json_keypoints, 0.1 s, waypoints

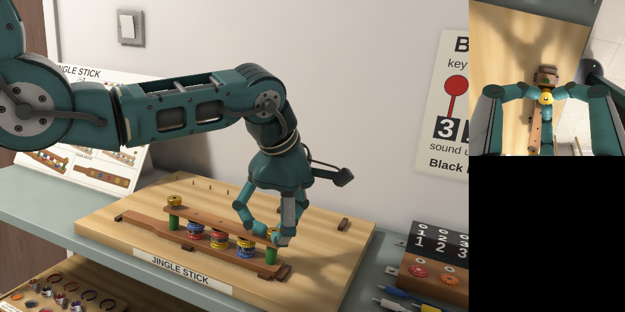R 453 -243 87, -4 1 -100, -95 32 4, 20, tips 0 -19 136, 15 9 136, -15 9 136. Base. Camera -70 -461 414, 82 46 -33, 51 -86 5
{"arm": {"points": [457.9, -244.3, 206.9, 472.2, -248.9, 86.2, 434.7, -236.2, 87.7], "thumb": [0.0, -19.1, 136.4], "index": [15.4, 8.9, 135.9], "middle": [-15.0, 8.7, 136.1]}, "base": [0.0, 0.0, 0.000]}

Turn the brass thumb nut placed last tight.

{"arm": {"points": [458.4, -246.3, 207.8, 465.9, -248.8, 87.4, 442.2, -240.7, 88.3], "thumb": [0.0, -4.4, 126.2], "index": [-0.6, -2.1, 123.4], "middle": [1.9, -3.3, 121.0]}}
